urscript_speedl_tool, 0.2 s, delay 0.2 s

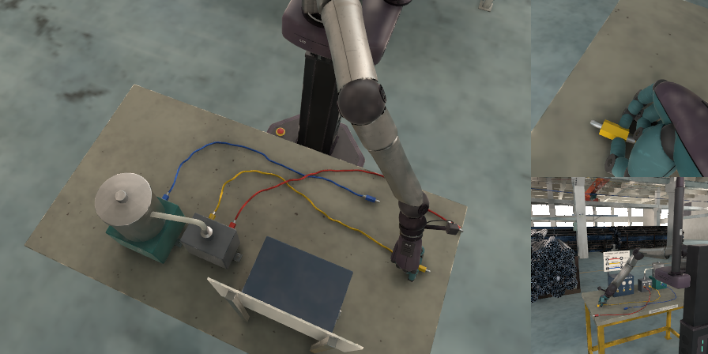R 409 1213 253, 41 91 -9, -42 10 -90, 2, tips 18 34 106, 18 59 106, 7 44 64, -10 40 57, -21 40 52. Base. Camera 1209, -2 91 41, 100 3 0

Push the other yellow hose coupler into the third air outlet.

speedl(in_tool([-0.046, -0.008, -0.180, -0.24, 0.05, 0.40]), a=5)
rq_move(255)
set_thumb([-0.003, -0.027, 0.022])
set_index([-0.008, 0.017, 0.022])
set_middle([0.000, 0.005, -0.003])
set_ring([0.002, 0.004, -0.006])
set_little([-0.002, 0.004, -0.006])
set_base([0.000, 0.000, 0.00])
